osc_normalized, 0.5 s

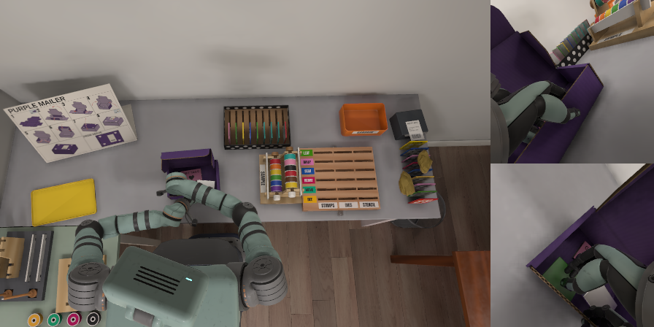R 377 84 830, -42 -3 -91, 91 5 -42, 9, tips 13 28 104, 18 50 105, 4 51 105. L 346 11 836, 8 -19 -98, -92 37 -15, 0, tips 13 -41 103, 18 -53 104, 4 -47 104. Base. Camera 102 -189 2206, 27 0 -96, -3 -100 -1

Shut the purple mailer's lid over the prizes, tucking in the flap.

[0.086, 0.007, 0.004, 0.000, 0.000, 0.000, 0.74, 0.000, 0.000, 0.000, 0.000, 0.000, 0.000, -0.006, 0.002, -0.002, 0.000, 0.000, 0.000, 0.000, 0.000, 0.000, 1.00, 0.000, 0.000, 0.000, 0.000, 0.000, 0.000, 0.000, 0.000, 0.000, 0.000, 0.000, 0.000]
